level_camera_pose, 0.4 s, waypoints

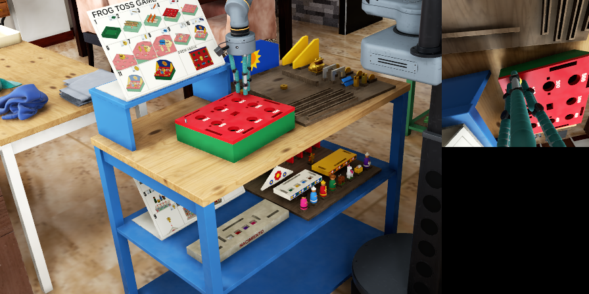R 23 720 1806, 0 100 0, 96 0 -28, 25. Base. Camera 816, -4 46 89, 100 8 0
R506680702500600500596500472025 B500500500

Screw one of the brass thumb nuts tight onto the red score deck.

R506680702500600500574500432000
